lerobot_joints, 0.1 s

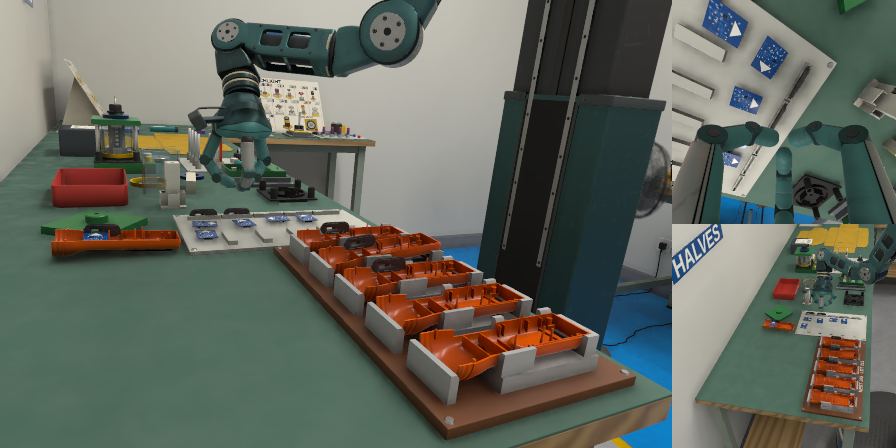R joints 35 18 74 30 -112 57, 408 -175 50, 2 -8 -100, 8 -99 8, 13, tips 0 -15 137, 13 7 136, -13 8 136. Torso joints 799. Base. Camera 537 634 225, -35 -90 -27, -94 34 8
{"j1.pos": 34.6, "j2.pos": 17.6, "j3.pos": 74.0, "j4.pos": 29.6, "j5.pos": -112.5, "j6.pos": 57.2, "grip.pos": 9, "thumb_x.pos": 0.0, "thumb_y.pos": -15.4, "thumb_z.pos": 136.7, "index_x.pos": 12.7, "index_y.pos": 7.3, "index_z.pos": 136.3, "middle_x.pos": -13.1, "middle_y.pos": 7.5, "middle_z.pos": 135.9, "t1.pos": 799.2, "forward.pos": 0.0, "left.pos": 0.0, "turn_left.pos": 0.0}

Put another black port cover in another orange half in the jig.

{"j1.pos": 34.7, "j2.pos": 18.2, "j3.pos": 72.3, "j4.pos": 29.7, "j5.pos": -112.2, "j6.pos": 57.0, "grip.pos": 9, "thumb_x.pos": 0.0, "thumb_y.pos": -15.3, "thumb_z.pos": 136.7, "index_x.pos": 12.7, "index_y.pos": 7.8, "index_z.pos": 136.5, "middle_x.pos": -13.4, "middle_y.pos": 7.6, "middle_z.pos": 136.1, "t1.pos": 799.3, "forward.pos": 0.0, "left.pos": 0.0, "turn_left.pos": 0.0}
